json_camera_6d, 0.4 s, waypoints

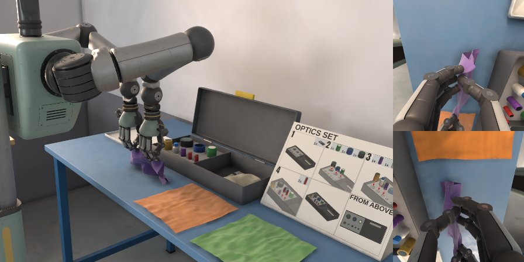R -160 93 1500, -1 95 31, -75 20 -63, 0, tips 0 -6 145, 23 -2 144, 0 10 148, -23 1 145. L -252 60 1603, 0 95 31, 76 -20 62, 0, tips 0 7 144, 23 1 144, 0 -9 147, -23 -1 146. Base. Camera 647, 2 -95 -30
{"right": {"position": [-0.160, 0.093, 1.500], "rotation": [0.656, 0.243, -0.715, -0.755, 0.198, -0.625], "gripper": 0.000, "thumb": [0.000, -0.006, 0.145], "index": [0.023, -0.002, 0.144], "middle": [0.000, 0.010, 0.148], "ring": [-0.023, 0.001, 0.145]}, "left": {"position": [-0.252, 0.060, 1.603], "rotation": [-0.654, -0.236, 0.719, 0.756, -0.203, 0.622], "gripper": 0.000, "thumb": [0.000, 0.007, 0.144], "index": [0.023, 0.001, 0.144], "middle": [0.000, -0.009, 0.147], "ring": [-0.023, -0.001, 0.146]}, "base": [0.000, 0.000, 0.000]}

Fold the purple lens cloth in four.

{"right": {"position": [-0.182, 0.119, 1.488], "rotation": [0.655, 0.244, -0.715, -0.755, 0.243, -0.609], "gripper": 0.000, "thumb": [0.000, 0.005, 0.140], "index": [0.023, -0.003, 0.144], "middle": [0.000, 0.000, 0.144], "ring": [-0.023, -0.002, 0.144]}, "left": {"position": [-0.275, 0.085, 1.591], "rotation": [-0.653, -0.237, 0.719, 0.757, -0.244, 0.607], "gripper": 0.000, "thumb": [0.000, -0.003, 0.139], "index": [0.023, 0.002, 0.144], "middle": [0.000, -0.001, 0.144], "ring": [-0.023, 0.004, 0.144]}, "base": [0.000, 0.000, 0.000]}
